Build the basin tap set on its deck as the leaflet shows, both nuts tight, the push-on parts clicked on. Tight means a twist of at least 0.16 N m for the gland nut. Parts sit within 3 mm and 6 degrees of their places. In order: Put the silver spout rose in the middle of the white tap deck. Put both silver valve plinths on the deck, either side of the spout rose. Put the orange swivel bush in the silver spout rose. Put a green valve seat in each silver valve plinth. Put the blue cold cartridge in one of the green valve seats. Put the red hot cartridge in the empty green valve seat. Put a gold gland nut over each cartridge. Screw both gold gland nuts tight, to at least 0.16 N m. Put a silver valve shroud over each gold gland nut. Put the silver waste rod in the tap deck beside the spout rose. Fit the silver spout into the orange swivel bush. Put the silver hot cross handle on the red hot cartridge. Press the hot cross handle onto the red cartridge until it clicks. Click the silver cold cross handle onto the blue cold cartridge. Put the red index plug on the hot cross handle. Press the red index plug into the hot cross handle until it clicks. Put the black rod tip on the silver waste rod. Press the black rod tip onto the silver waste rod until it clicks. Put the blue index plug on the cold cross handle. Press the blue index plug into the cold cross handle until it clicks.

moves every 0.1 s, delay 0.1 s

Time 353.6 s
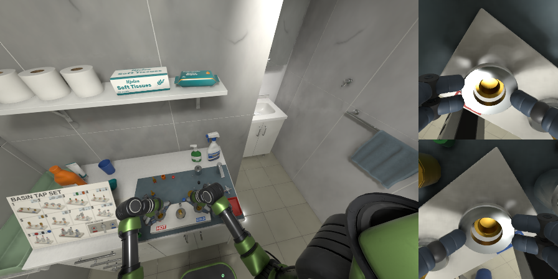C543 R487703326498600499595502467044t500470629i512531631m488531631e554661251 L435702317501600500575499566044t500530628i512469631m488469631e447661224

R501508499 L500507499
R500508499 L500508499
R500507499 L500507499
R500507499 L500507499t500492497i500506499m500507498
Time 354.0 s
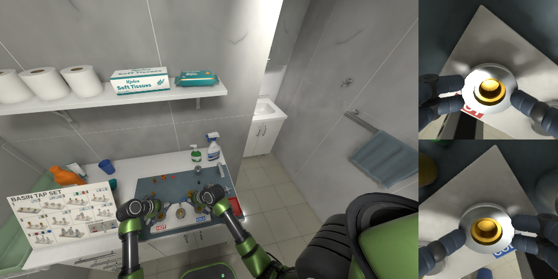C543 R488706326497600499595503467044t500470629i512531631m488531631e554661251 L435705316502600501575498566044t500530629i512469630m488469631e447661223

R500507499 L500507499
R500507499 L500507499
R501507499 L501507499
R501507499 L501507499
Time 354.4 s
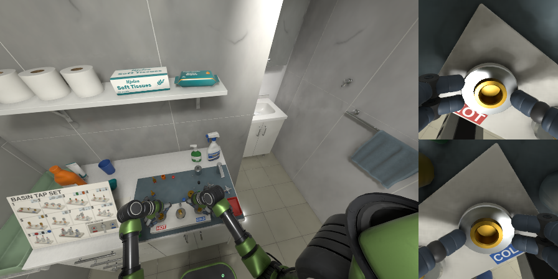C543 R487708326497600499595503468044t500470629i512531631m488531631e555661251 L435707317502600501575498566044t500530628i512469631m488469631e447661223

L501505499
hold
hold
Rt500507497i500495498m500495498 L500500499500501500500t500493498i500505499m500505499
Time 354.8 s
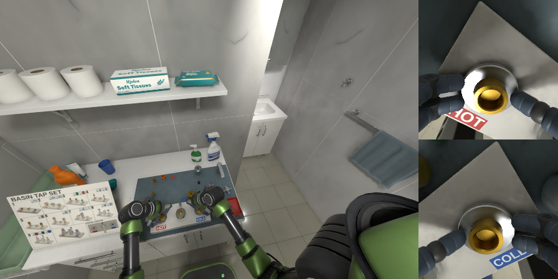C543 R488709326497600499595503467044t500470629i512531631m488531631e555661250 L435709317502600501575498566044t500530628i512469631m488469631e447661223

R500501499t500503499i500498500m500498500 L500500499500502500500t500497499i500502499m500502499
Rt500499500i500501500m500501500 L500500499500501500500t500501500i500499500m500499500
R500499499t500498501i500502501m500502501 L500499500500499500500t500502501i500498501m500498501
R500489500 L500489500
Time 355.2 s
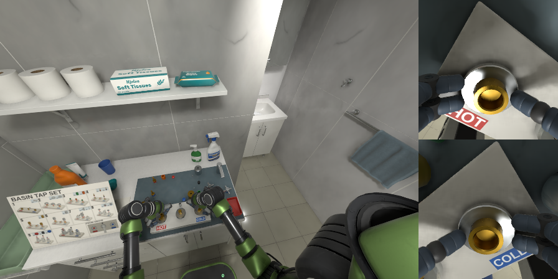C543 R487709326497600499595503467045t500469629i512531631m488531631e555661251 L435709317502600501576498565044t500530628i512469631m488469631e447661223

R500477503t500498501m500502501 L500478503
R498465516501502499500 L497468516500499501500
R497459530501503499500t500499500 L494464531500498501500t500501501
R496460544501505498500 L490467546
